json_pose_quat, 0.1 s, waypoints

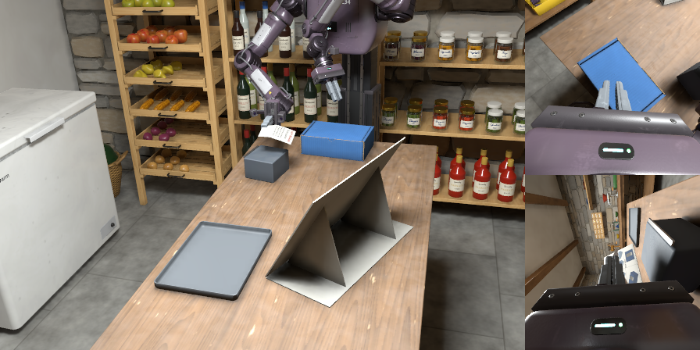R 632 -57 995, 97 23 0, 0 0 -100, 0. L 345 83 1021, 37 53 -76, 82 -57 0, 10. Base. Camera 2157 848 1694, -76 -47 -45, -49 87 -6
{"right": {"position": [0.632, -0.057, 0.995], "rotation": [0.554, -0.553, 0.438, -0.441], "gripper": 0.000}, "left": {"position": [0.345, 0.083, 1.021], "rotation": [0.158, -0.832, -0.435, -0.306], "gripper": 0.010}, "base": [0.000, 0.000, 0.000]}

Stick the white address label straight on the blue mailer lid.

{"right": {"position": [0.615, -0.038, 0.996], "rotation": [0.601, -0.598, 0.375, -0.374]}, "left": {"rotation": [0.158, -0.834, -0.432, -0.305], "gripper": 0.011}}
